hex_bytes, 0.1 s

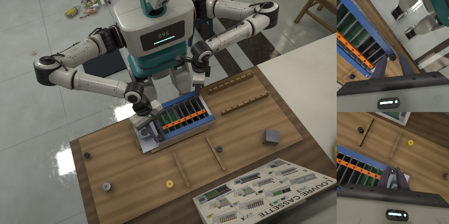R -101 895 323, 25 91 -33, -79 0 -62, 24. L 75 898 561, 0 100 0, 12 0 99, 44. Base. Camera 1006, -6 89 44, 100 7 0

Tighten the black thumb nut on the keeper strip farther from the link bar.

7FB7FE80C800800800D8080780581F800800800A8B800800800
